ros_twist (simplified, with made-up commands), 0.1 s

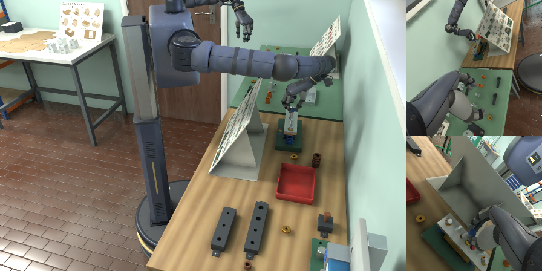R 510 -162 959, -4 4 -100, -99 12 4, 12, tips 15 32 124, 24 59 126, 6 61 125, -10 43 56, -22 42 51. L 418 399 1093, 0 0 -100, -33 94 0, 57, tips 15 -11 124, 24 -82 125, 6 -83 126, -10 -40 66, -21 -40 59. Base. Camera -6 -1329 1672, 9 82 -56, 99 -13 -4

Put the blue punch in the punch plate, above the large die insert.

right_twist: {linear: {x: 0.001, y: -0.011, z: -0.018}, angular: {x: 0.00, y: 0.00, z: 0.00}}
right_gripper: {position: 0.000}
right_thumb: {thumb_x: 0.000, thumb_y: 0.000, thumb_z: 0.000}
right_index: {index_x: 0.000, index_y: 0.000, index_z: 0.000}
right_middle: {middle_x: 0.000, middle_y: 0.000, middle_z: 0.000}
right_ring: {ring_x: 0.000, ring_y: 0.000, ring_z: 0.000}
right_little: {little_x: 0.000, little_y: 0.000, little_z: 0.000}
left_twist: {linear: {x: 0.000, y: 0.000, z: 0.000}, angular: {x: 0.00, y: 0.00, z: 0.00}}
left_gripper: {position: 0.056}
left_thumb: {thumb_x: 0.000, thumb_y: 0.000, thumb_z: 0.000}
left_index: {index_x: 0.000, index_y: 0.000, index_z: 0.000}
left_middle: {middle_x: 0.000, middle_y: 0.000, middle_z: 0.000}
left_ring: {ring_x: 0.000, ring_y: 0.000, ring_z: 0.000}
left_little: {little_x: 0.000, little_y: 0.000, little_z: 0.000}
cmd_vel: {linear: {x: 0.000, y: 0.000}, angular: {z: 0.00}}
